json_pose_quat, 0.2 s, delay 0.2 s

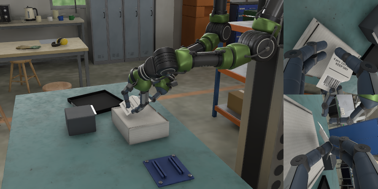R 550 -25 141, 91 39 -15, 21 -12 97, 0, tips 0 -5 144, 12 5 146, -12 5 145. L 634 58 136, 18 -25 -95, 55 -78 31, 14, tips 0 16 145, 12 -15 146, -12 -15 147. Base. Camera 977 989 562, -35 -86 -36, -92 38 -1
{"right": {"position": [0.550, -0.025, 0.141], "rotation": [0.305, 0.476, 0.590, 0.576], "gripper": 0.000, "thumb": [0.000, -0.005, 0.144], "index": [0.012, 0.005, 0.146], "middle": [-0.012, 0.005, 0.145]}, "left": {"position": [0.634, 0.058, 0.136], "rotation": [0.151, 0.941, 0.299, 0.049], "gripper": 0.014, "thumb": [0.000, 0.016, 0.145], "index": [0.012, -0.015, 0.146], "middle": [-0.012, -0.015, 0.147]}, "base": [0.000, 0.000, 0.000]}

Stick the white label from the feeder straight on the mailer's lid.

{"right": {"position": [0.548, -0.024, 0.124], "rotation": [0.255, 0.541, 0.490, 0.635], "thumb": [0.000, 0.000, 0.142], "index": [0.012, 0.001, 0.144], "middle": [-0.012, 0.002, 0.144]}, "left": {"position": [0.633, 0.047, 0.133], "thumb": [0.000, 0.017, 0.145], "index": [0.012, -0.016, 0.146]}}
